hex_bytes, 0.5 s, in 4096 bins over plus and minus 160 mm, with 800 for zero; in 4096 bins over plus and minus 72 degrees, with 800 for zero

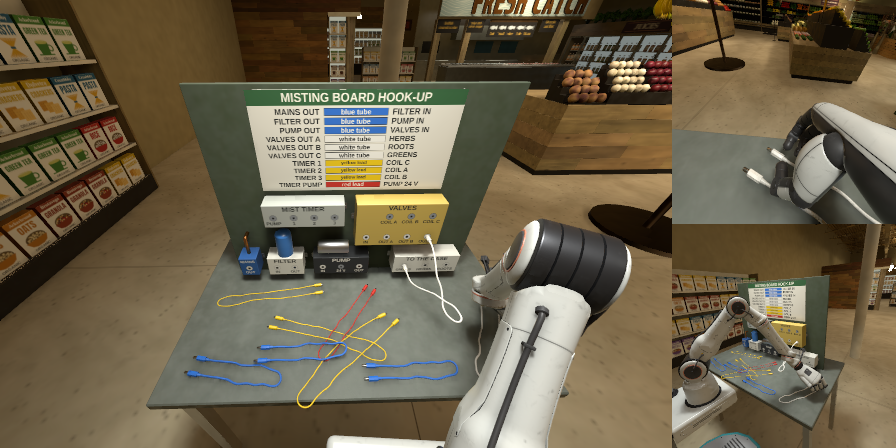R 589 770 542, 11 88 45, 97 0 -23, 11, tips 24 43 155, 25 90 157, 9 62 105, -14 57 94, -30 56 84. Base. Camera 1584, 0 59 81, 100 0 0

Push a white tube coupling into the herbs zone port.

7F68007FB800800800EAC800800800800800800800800800800800800800800800800800800
